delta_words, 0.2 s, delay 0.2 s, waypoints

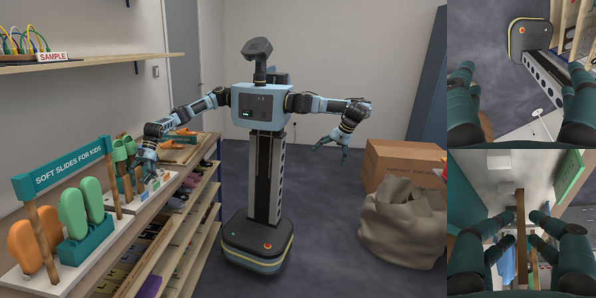R -354 515 972, -19 78 -60, 95 -2 -32, 17, tips 18 -16 130, 19 17 131, -19 17 131, -19 -17 131. L 462 456 1079, -25 92 30, -84 -36 40, 112, tips 19 66 131, 19 -66 131, -19 -66 131, -19 66 131. Base. Camera 594, -1 37 93, 100 2 0

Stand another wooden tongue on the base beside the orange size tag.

R right 17 up 53 away 39 open 2t500499500i500501501m500501500r500499500 L right 0 B501500500
